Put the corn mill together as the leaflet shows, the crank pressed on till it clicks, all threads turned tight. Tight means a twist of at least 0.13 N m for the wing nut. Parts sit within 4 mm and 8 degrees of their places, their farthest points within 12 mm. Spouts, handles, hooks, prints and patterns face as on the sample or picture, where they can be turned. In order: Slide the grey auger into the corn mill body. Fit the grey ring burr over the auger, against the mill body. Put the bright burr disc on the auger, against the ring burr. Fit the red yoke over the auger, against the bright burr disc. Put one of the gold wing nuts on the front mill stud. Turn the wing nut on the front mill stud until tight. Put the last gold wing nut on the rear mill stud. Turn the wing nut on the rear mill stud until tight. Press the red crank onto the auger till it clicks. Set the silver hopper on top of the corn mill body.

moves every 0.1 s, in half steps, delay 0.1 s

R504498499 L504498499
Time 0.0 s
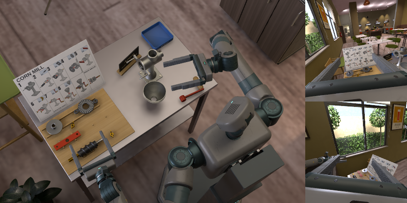C566 R525847437403509478481527594128e601898513 L439887382456517588589499545128e518880254

R504494499 L504494499
R504484499e500488500 L504484499e498486501
R504470499e499472498 L503470498e498472501
R503454498e499458498 L502454499e497456499
R503442498e499444498 L503440498e498446501
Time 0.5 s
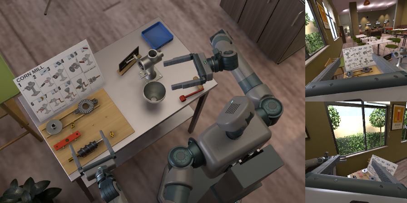C566 R526844437403509478481527594128e601894513 L439884382456517588589499545128e519876254

R503432498e497436499 L504430499e498440501
R504436499e500438500 L504434499e498442501
R504440499e500444500 L503440501e497446499
R504446499e500448500 L502444499e497448499
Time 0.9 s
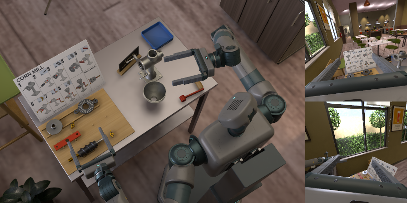C566 R525833437403509478481527594128e601883513 L439873382456517588589499545128e519866254

R504444499e499446498 L502442499e499446498
R503444498e499448498 L503442498e500446500
R504446499e499448498 L504444499e498446501
R504448499e500452500 L504448499e498450501
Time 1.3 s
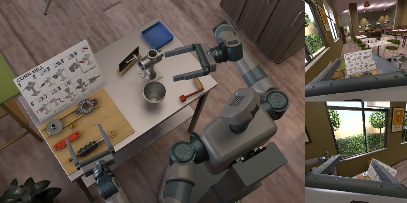C566 R525824437403509478481527594128e601874513 L439864382456517588589499545128e519857254

R504452499e500456500 L504452499e498454501
R504456499e500458500 L504456499e497458499
R503454498e500456500 L503452498e497454499
R503454498e500458500 L503454498e497452499
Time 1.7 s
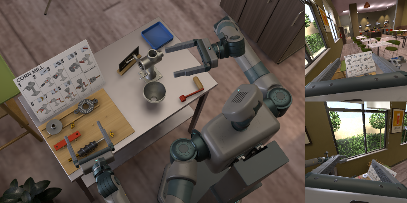C566 R526816437403509478481527594128e601867513 L439856382456517588589499545128e519849254

R503462498e500466500 L504462499e497458499
R504478499 L504478499e499476498
Le498486501
hold
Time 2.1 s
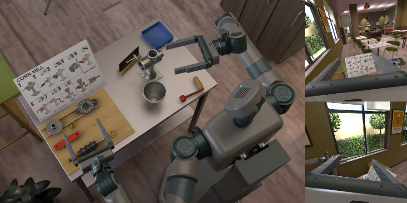C566 R525811437403509478481527594128e601862513 L439851382456517588589499545128e518844254

hold
hold
hold
L497498509504500502460
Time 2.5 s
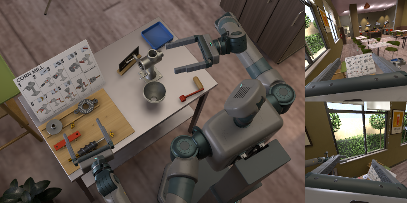C566 R525811437403509478481527594128e601862513 L439851382456517588589499545128e519843254

L487500526509502503460
L469508553518504505460
L453514576526506506476
L441522594535504505500
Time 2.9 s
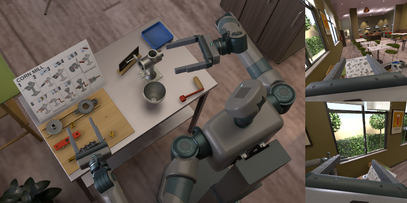C566 R526811437403509478481527595128e601862513 L434852389458508590590497543064e508845256

L437528602541502503500
L440536600544500501500
L446542594547496497500
L453548583545492491500
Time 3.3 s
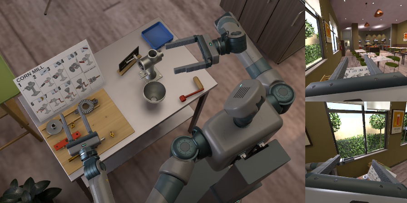C566 R525811437403509478481527594128e601862513 L423858406458485590591487540064e483859267

L462554575544486486500
L468562563539482483500
L475566551536478478500
L478568539531474474500
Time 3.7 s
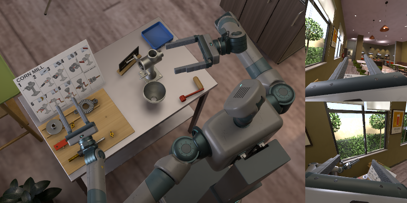C566 R525811437403509478481527595128e601862513 L416869418449468580585469542064e463864284

L483570531528470471500e397490632
L487572526523468470500e401486639
L492574523519468468500
L495576518513466466500
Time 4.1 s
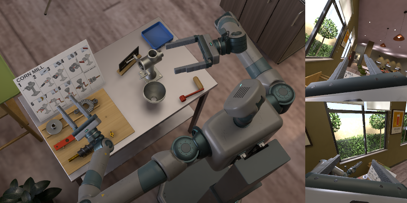C566 R525811437403509478481527595128e601862513 L414879423433467567573451548064e450863300

L497574514509466464500e446514625
L500574510504464463500e457524620
L502574506501464463500e464524610
L505574504498466462500
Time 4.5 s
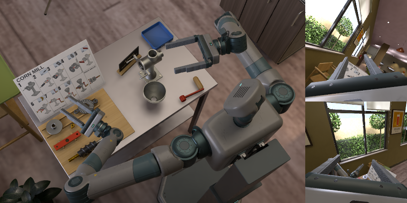C566 R525811437403509478481527594128e601861513 L412894426414482549547434559064e439865326

L508574504495466462500
L510572500492468464500
L515574497489468464500
L519572492487468463500
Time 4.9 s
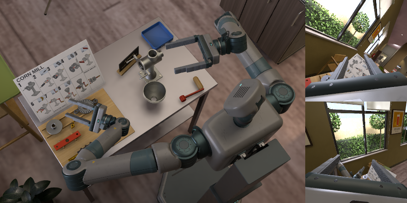C566 R525811437403509478481527594128e601861513 L413907426405503532521430568064e436869341

L522570492485470464500e492512573
L520558491486476469500e494500562
L520548494487482475500e494480562
L518538490489486481500e493452568
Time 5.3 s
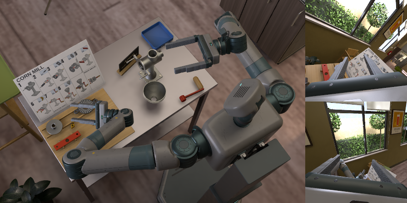C566 R525811437403509478481527594128e601861513 L416917425404521517499433574064e435870350

L515532490489488484500e496446568
L519538485486484480500e495458557
L526550482482480474500e500486549
L535564476477478467500e501504540
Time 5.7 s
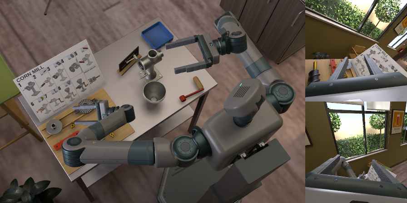C566 R526811437403509478481527594128e601861513 L419925423406535506483441579064e434863362

L539570473475478464500e504508541
L543572468473478465500e503514537
L548572467472480463500
L552572462471482464500
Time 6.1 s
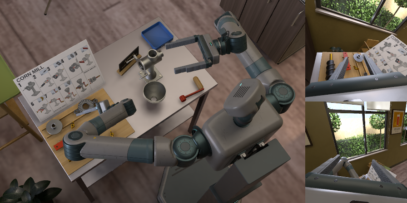C566 R525811437403509478481527594128e601861513 L426938418416552488463459583064e434865368

L555572460471482464500
L557572456469484466500
L556572454469484466500
L546568454473488468500
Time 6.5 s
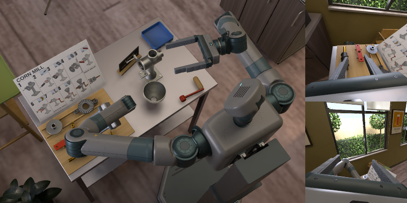C566 R525811437403509478481527594128e601861513 L434950411430564470448483584064e435869372

L531564454477490474500
L513552462485494481500
L500538471
L495522482497498495500e501502497
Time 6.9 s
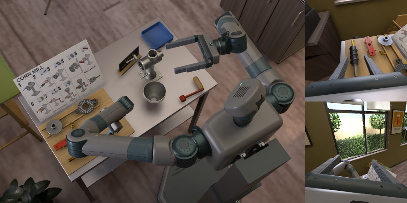C566 R525811437403509478481527594128e601861513 L438960405439568460444499583064e436872372

hold
hold
hold
hold
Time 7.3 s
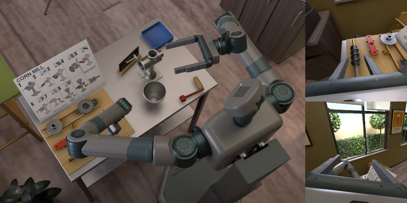C566 R525811437403509478481527594128e601861513 L437962404440569459443500582064e436873371

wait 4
L504496499
L504494499
hold
hold
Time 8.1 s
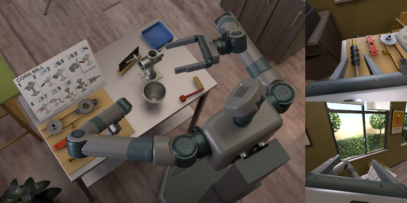C566 R525811437403509478481527594128e601861513 L437962403440569459443500582064e436872371

hold
L501508494
L500518490
L497534485
L495542482
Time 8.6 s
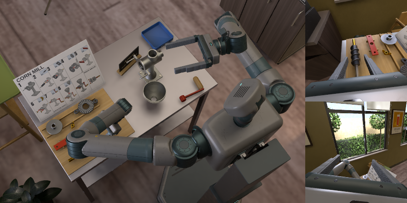C566 R525811437403509478481527594128e601861513 L437963403440569459443500582064e436873371

L491548484
L491546487
L493536490
L495526493
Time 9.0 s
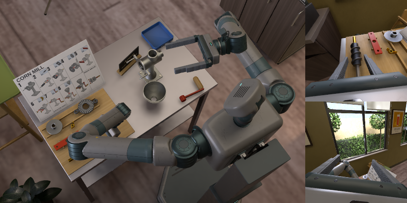C566 R525811437403509478481527594128e601861513 L435972400440569459443500582064e436877370

hold
hold
hold
L502498499500500500460
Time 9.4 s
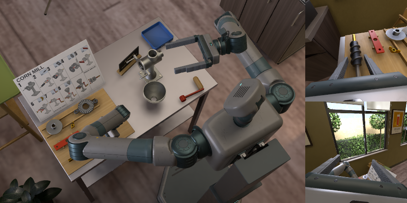C566 R525811437403509478481527594128e601861513 L434974400440569459443500582064e436878370

L502498499500500500460
L502498499500500500460
L503498498500500500490
L503498498500500500490
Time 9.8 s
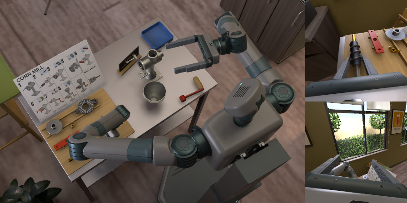C566 R525811437403509478481527594128e601861513 L434974400440569459443500582048e436878370

L503494498500500500490
L503488498
L503474498
L503456498
L503436501
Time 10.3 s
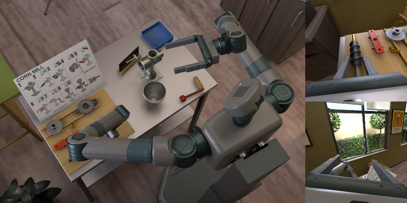C566 R525811437403509478481527594128e601861513 L434973399441570459443500582048e436878369

L504430502
L506432501e495470496
L504446502e497474502
L503466501
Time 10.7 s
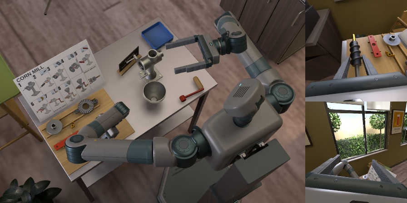C566 R525811437403509478481527594128e601861513 L434962400441570459443500582048e435872366

hold
L503490498
L504492499498500504500
hold
L504492499
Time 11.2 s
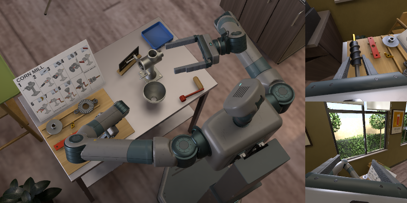C566 R525811437403509478481527594128e601861513 L434961400441570459443500582048e435871366

L502490506502502503500
L499484516506506501500
L495474535518514497500
L491464557529522492500
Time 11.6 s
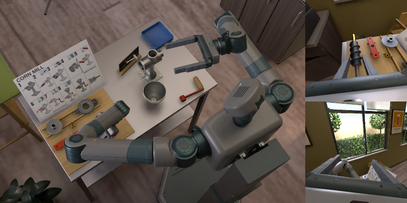C566 R525811437403509478481527594128e601861513 L434960401440571462445498583048e434870364

L487454577539532490500
L487448590546540490500
L490444594549546490500
L494444597549552493500
